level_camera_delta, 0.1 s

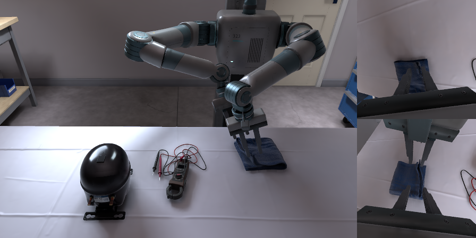R 248 661 869, 34 81 -47, -94 33 -11, 41. L 275 658 757, 33 94 1, -94 33 -4, 34. Camera 733, 0 56 83, 100 0 0

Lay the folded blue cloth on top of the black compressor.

R496474493505511499510 L548457516500500506500
